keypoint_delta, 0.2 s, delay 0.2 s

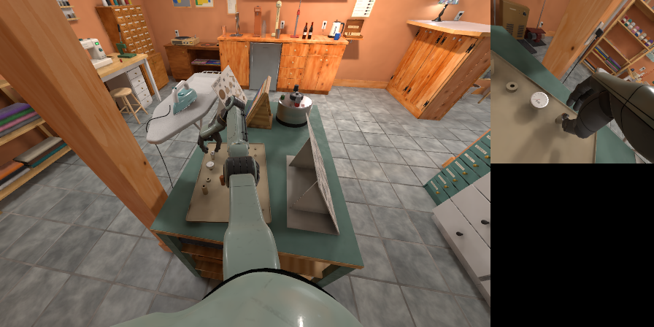R -175 563 666, -4 100 0, -100 -4 -3, 31, tips 20 31 148, 31 81 150, 8 82 150, -13 49 80. Base. Head 21 45. Camera 637, 0 71 71, 100 0 0

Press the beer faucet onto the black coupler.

R500530500500500501500500501t500501500i500500500m500500500r500500500
